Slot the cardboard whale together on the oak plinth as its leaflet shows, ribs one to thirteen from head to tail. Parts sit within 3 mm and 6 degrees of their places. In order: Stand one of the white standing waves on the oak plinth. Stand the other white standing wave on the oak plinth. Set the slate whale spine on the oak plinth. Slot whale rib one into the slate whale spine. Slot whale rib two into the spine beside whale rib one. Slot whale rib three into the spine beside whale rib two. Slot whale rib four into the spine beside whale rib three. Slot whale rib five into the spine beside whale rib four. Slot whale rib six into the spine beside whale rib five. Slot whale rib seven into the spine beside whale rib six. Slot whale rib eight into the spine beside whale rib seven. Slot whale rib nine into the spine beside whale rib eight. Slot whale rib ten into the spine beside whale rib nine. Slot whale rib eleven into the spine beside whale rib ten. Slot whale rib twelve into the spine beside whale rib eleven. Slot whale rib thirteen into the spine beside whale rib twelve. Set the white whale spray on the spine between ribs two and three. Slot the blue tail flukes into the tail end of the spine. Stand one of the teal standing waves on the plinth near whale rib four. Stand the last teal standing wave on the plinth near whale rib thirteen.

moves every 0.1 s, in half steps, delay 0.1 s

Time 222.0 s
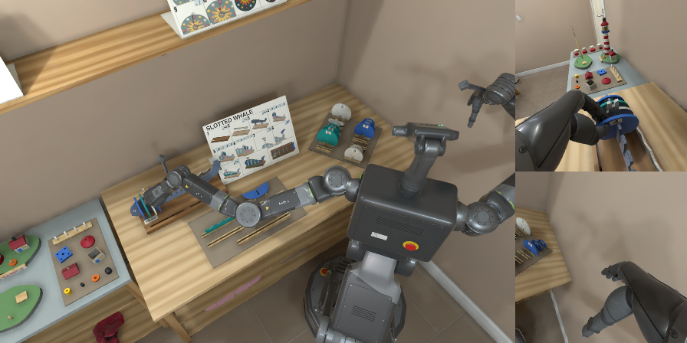C552 R680727482500600500537500593096t515488623i521606624m504606625r487607622l472604602e728724427 L377803450472590535580502559003t515464624i525447626m507445625r490457556l478458551e480776412

L508474503t500501500i500498500m500498500
L511464500t500501500i500498500m500497500
L512458498t500502500i500498500m500497500
L515454501500502500500t500506500i501488500m500493500r500501504l501502502
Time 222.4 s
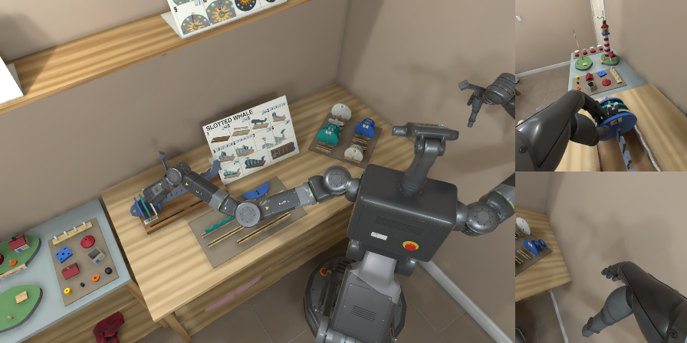C552 R680727482500600500537500593096t515488623i521606624m504606625r487607622l472604602e728724427 L379797450472590535581502559008t515465624i525443626m507442625r490457556l478458551e480774411

L521454509500508500500t500505500i501488499l501503503
L549450526500520500500i499494499r500502507l500502505
L579446543500532500500l500501504
L606452558500544500500i498503500r500500503
